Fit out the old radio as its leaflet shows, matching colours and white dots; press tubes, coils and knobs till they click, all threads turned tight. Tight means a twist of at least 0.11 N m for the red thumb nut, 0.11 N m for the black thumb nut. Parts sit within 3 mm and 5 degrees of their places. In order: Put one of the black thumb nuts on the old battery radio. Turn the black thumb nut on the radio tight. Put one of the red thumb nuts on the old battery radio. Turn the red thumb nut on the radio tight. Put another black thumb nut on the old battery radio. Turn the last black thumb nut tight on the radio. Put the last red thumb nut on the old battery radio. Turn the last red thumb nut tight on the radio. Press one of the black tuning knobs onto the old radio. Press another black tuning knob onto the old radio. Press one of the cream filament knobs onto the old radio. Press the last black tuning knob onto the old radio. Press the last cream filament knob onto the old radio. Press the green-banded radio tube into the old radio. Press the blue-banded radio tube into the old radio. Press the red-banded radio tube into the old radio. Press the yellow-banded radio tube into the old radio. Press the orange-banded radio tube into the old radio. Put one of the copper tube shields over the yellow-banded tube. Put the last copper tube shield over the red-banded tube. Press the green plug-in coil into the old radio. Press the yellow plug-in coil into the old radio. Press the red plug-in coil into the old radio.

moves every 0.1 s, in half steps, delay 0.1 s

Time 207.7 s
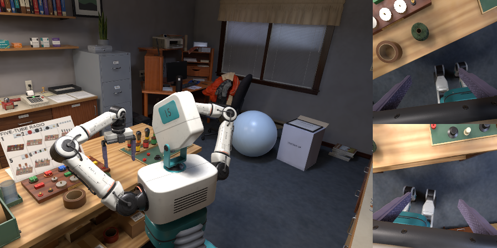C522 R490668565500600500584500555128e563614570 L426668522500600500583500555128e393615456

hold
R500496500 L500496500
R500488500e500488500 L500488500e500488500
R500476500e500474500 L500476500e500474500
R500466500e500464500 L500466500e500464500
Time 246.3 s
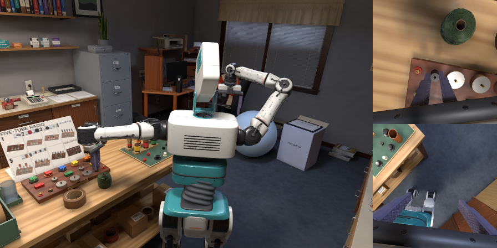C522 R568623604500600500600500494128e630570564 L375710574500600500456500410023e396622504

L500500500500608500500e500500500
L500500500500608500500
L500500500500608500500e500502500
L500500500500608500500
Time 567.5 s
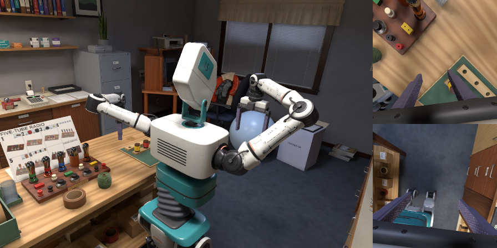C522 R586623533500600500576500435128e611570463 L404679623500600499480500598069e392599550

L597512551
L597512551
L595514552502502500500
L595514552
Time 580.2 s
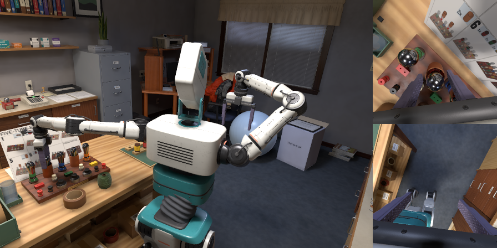C522 R573623553500600500590500457128e615570493 L311695557500600500478500598066e376619521

L507412507e506466497
L522420518
L543432536
L563454552
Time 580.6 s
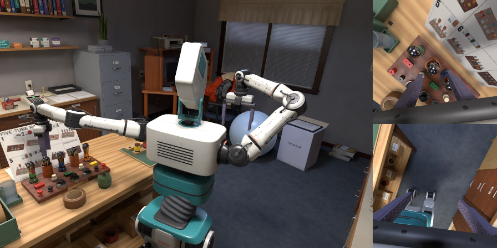C522 R573623553500600500590500457128e615570493 L315677560500600500478500598066e378610519

L576484563
L583504569
L585512573
L583514571
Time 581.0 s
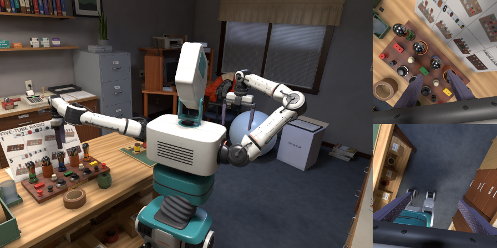C522 R573623553500600500590500457128e615570493 L332673574499600500478500598066e380603516

L583516571
L583514571e496502522
L585514573e495506529
L585514573e494506539
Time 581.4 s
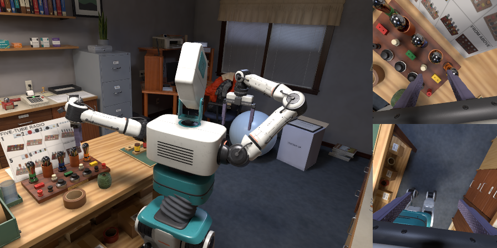C522 R573623553500600500590500457128e615570493 L350676590499600500478500598066e380602520

L585514571
L583514571
L583514571
L583514571
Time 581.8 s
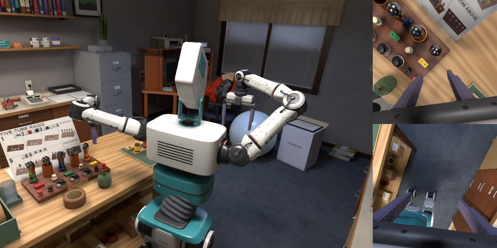C522 R573623553500600500590500457128e615570493 L369680605499600500478500598066e379603530

L583514571
L585514571
L585514571500502500500e507542574
L583514571e511554577
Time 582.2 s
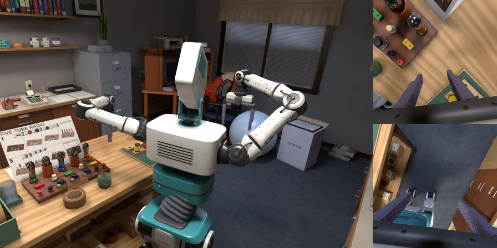C522 R573623553500600500590500457128e615570493 L388683621500600500478500598066e379608545

L583514571
L583514571
L583516571
L583514571
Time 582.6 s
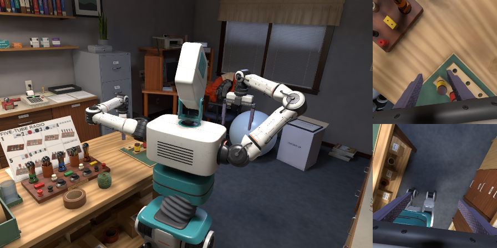C522 R573623553500600500590500457128e615570492 L406686637500600499479501598066e383621563

L583514571
L585514571
L585514571502502500500e573534574
L583514571
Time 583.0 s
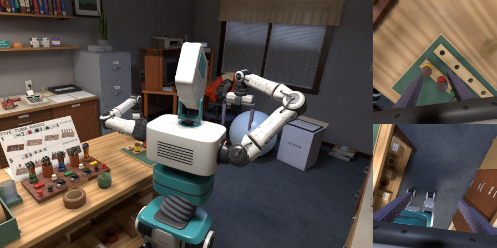C522 R573623553500600500590500457128e615570492 L425689652500600499479501598066e396635582

L583514573
L581516571
L579518569
L561526555
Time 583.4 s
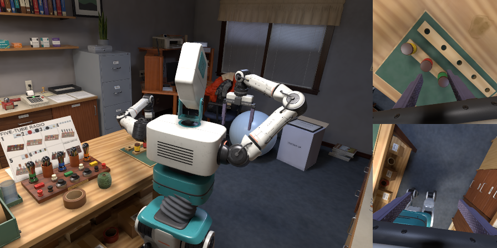C522 R573623553500600500590500457128e615570492 L443692668500600499479501598066e417638597

L535538531
L511536515
L501518506
hold
